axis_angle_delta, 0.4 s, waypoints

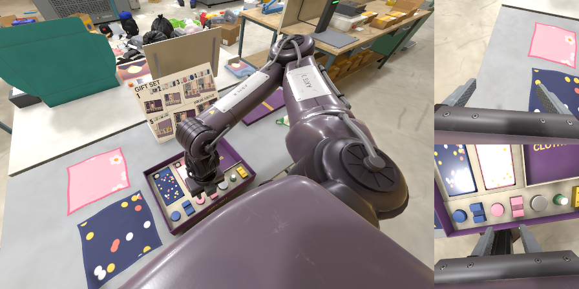R 290 -159 146, 0 1 -100, -20 -98 -1, 47. L 411 403 237, 64 0 -77, 0 -100 0, 110. Base. Head -41 53. Camera 109 -49 701, 45 -39 -80, -66 -75 0

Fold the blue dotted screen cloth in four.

right position: 0.0 -0.1 0.0; rotation: -0.25 0.81 -0.53 0.4
left position: 0.0 0.1 0.0; rotation: 0.93 0.16 -0.33 0.1
base: 1.2 10.3 -4.4
